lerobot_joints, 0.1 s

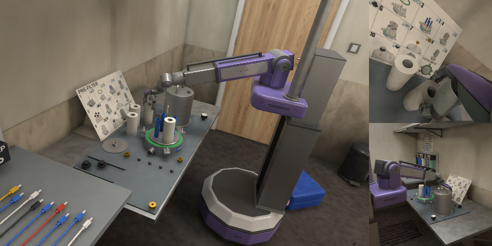R joints -17 74 151 -34 -52 63, 732 139 826, 0 0 -100, 87 -50 0, 51, tips 15 13 122, 24 79 123, 6 80 123, -8 28 64, -17 31 56. Torso joints 706. Base. Camera 291 1534 1555, 13 -86 -49, -97 -22 14
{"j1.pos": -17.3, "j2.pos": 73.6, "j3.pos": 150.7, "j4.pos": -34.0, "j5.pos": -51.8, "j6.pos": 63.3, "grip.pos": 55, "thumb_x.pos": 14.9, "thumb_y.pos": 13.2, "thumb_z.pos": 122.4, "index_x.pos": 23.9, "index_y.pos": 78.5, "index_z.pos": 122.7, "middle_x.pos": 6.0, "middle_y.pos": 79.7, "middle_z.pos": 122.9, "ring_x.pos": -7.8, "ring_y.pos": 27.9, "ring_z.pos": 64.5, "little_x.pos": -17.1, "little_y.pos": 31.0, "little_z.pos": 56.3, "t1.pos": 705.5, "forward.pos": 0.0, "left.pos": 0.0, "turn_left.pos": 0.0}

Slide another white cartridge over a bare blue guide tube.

{"j1.pos": -17.8, "j2.pos": 75.4, "j3.pos": 140.2, "j4.pos": -33.6, "j5.pos": -53.5, "j6.pos": 62.6, "grip.pos": 39, "thumb_x.pos": 17.4, "thumb_y.pos": 42.7, "thumb_z.pos": 114.1, "index_x.pos": 22.0, "index_y.pos": 61.3, "index_z.pos": 120.1, "middle_x.pos": 5.9, "middle_y.pos": 62.2, "middle_z.pos": 118.6, "ring_x.pos": -7.9, "ring_y.pos": 27.9, "ring_z.pos": 63.6, "little_x.pos": -16.7, "little_y.pos": 31.2, "little_z.pos": 56.8, "t1.pos": 705.6, "forward.pos": 0.1, "left.pos": -0.1, "turn_left.pos": 0.0}
